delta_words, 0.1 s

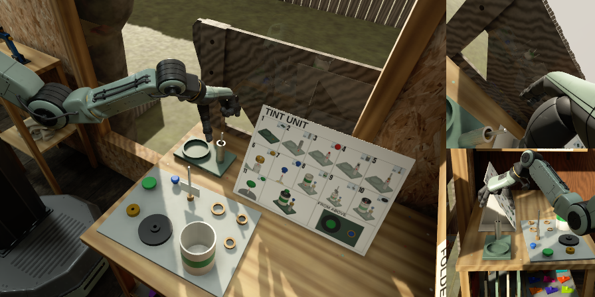R 26 583 708, 33 94 -11, 57 -10 82, 115, tips 19 -13 147, 31 125 149, 8 124 150, -14 48 80. Camera 770, 4 70 71, 100 -5 0

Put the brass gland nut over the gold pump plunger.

R left 3 up 3 near 3 tipaway 0t500503501i500499500m500501500r500500500
